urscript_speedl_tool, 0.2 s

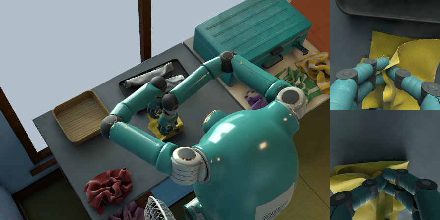R 45 1635 895, -3 100 -1, -86 -3 -52, 0, tips 0 -6 144, 12 3 145, -12 3 146. L -3 1634 980, -3 100 -1, 86 3 51, 0, tips 0 10 144, 12 -2 146, -12 -2 145. Base. Camera 2466, 2 85 52, 100 -2 0

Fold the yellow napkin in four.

speedl(in_tool([-0.001, 0.024, 0.041, 0.00, 0.00, 0.00]), a=5) # right
rq_move(255) # right
set_thumb([0.000, 0.000, 0.000]) # right
set_index([0.000, 0.000, 0.000]) # right
set_middle([0.000, 0.000, 0.000]) # right
speedl(in_tool([-0.001, -0.020, 0.038, 0.00, 0.00, 0.00]), a=5) # left
rq_move(255) # left
set_thumb([0.000, 0.000, 0.000]) # left
set_index([0.000, 0.000, 0.000]) # left
set_middle([0.000, 0.000, 0.000]) # left
set_base([0.000, 0.000, 0.00])
